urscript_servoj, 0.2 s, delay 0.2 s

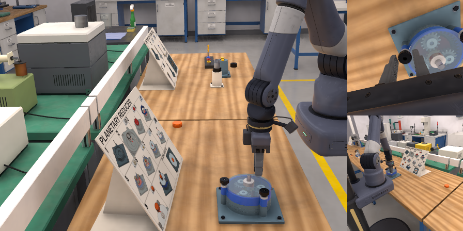R joints -37 44 111 0 25 -138, 336 211 90, 0 0 -100, 8 100 0, 31. Torso joints 595. Base. Camera 526 1256 655, 4 -93 -36, -100 -3 -3
servoj([-0.6538, 0.7733, 1.9337, -0.0058, 0.4374, -2.4060])
rq_move(183)
set_torso([0.595])
set_base([0.000, 0.000, 0.0000])

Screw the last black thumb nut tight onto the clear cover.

servoj([-0.6480, 0.7733, 1.9338, 0.0129, 0.4381, -2.5054])
rq_move(222)
set_base([0.000, 0.000, 0.0003])
